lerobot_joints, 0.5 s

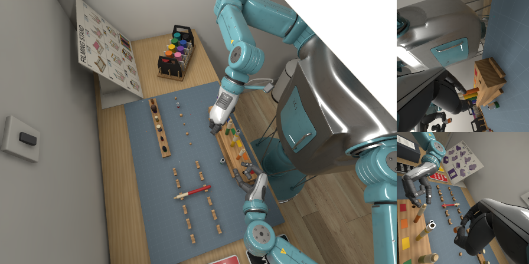R joints 118 22 -87 114 77 -67 52, 460 36 185, 0 0 -100, 69 72 0, 0, tips 18 35 106, 19 56 108, 7 44 65. L joints 88 76 -93 119 -24 55 20, 398 155 99, 40 -78 -48, 85 52 -14, 9, tips 15 -30 125, 15 -64 125, 7 -44 68. Torso joints 193. Base. Camera 560 313 717, -5 -45 -89, -99 11 0
{"right_j1.pos": 118.1, "right_j2.pos": 22.3, "right_j3.pos": -87.3, "right_j4.pos": 114.5, "right_j5.pos": 77.4, "right_j6.pos": -67.1, "right_j7.pos": 51.8, "right_grip.pos": 0, "right_thumb_x.pos": 17.8, "right_thumb_y.pos": 34.8, "right_thumb_z.pos": 106.3, "right_index_x.pos": 19.0, "right_index_y.pos": 55.9, "right_index_z.pos": 108.4, "right_middle_x.pos": 6.7, "right_middle_y.pos": 44.0, "right_middle_z.pos": 64.8, "left_j1.pos": 88.3, "left_j2.pos": 75.7, "left_j3.pos": -92.8, "left_j4.pos": 118.9, "left_j5.pos": -24.1, "left_j6.pos": 54.7, "left_j7.pos": 20.3, "left_grip.pos": 10, "left_thumb_x.pos": 15.1, "left_thumb_y.pos": -29.9, "left_thumb_z.pos": 124.6, "left_index_x.pos": 15.0, "left_index_y.pos": -64.3, "left_index_z.pos": 125.3, "left_middle_x.pos": 6.9, "left_middle_y.pos": -43.8, "left_middle_z.pos": 67.9, "t1.pos": 193.1, "forward.pos": 0.0, "left.pos": 0.0, "turn_left.pos": 0.0}

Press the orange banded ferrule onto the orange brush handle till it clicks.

{"right_j1.pos": 121.8, "right_j2.pos": 7.9, "right_j3.pos": -86.2, "right_j4.pos": 116.4, "right_j5.pos": 73.9, "right_j6.pos": -74.0, "right_j7.pos": 72.2, "right_grip.pos": 0, "right_thumb_x.pos": 18.1, "right_thumb_y.pos": 38.5, "right_thumb_z.pos": 105.0, "right_index_x.pos": 19.1, "right_index_y.pos": 53.0, "right_index_z.pos": 106.3, "right_middle_x.pos": 6.7, "right_middle_y.pos": 44.0, "right_middle_z.pos": 65.1, "left_j1.pos": 102.0, "left_j2.pos": 67.0, "left_j3.pos": -99.9, "left_j4.pos": 107.5, "left_j5.pos": -31.8, "left_j6.pos": 52.7, "left_j7.pos": 63.7, "left_grip.pos": 11, "left_thumb_x.pos": 15.2, "left_thumb_y.pos": -29.0, "left_thumb_z.pos": 124.5, "left_index_x.pos": 14.7, "left_index_y.pos": -64.6, "left_index_z.pos": 125.2, "left_middle_x.pos": 6.4, "left_middle_y.pos": -44.6, "left_middle_z.pos": 72.6, "t1.pos": 193.4, "forward.pos": -0.1, "left.pos": 0.1, "turn_left.pos": 0.0}
